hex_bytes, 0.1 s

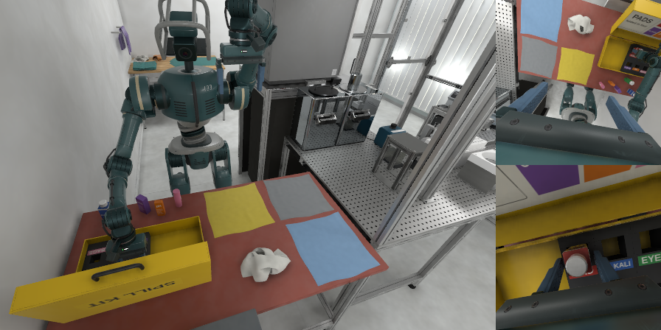R -359 770 417, 8 97 -24, -95 0 -30, 56. L -13 237 701, 0 100 0, -95 0 -31, 110. Base. Camera 843, 2 60 80, 100 -4 0

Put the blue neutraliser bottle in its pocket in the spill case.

81280F7D18008008007E8800800800800800800000800800800
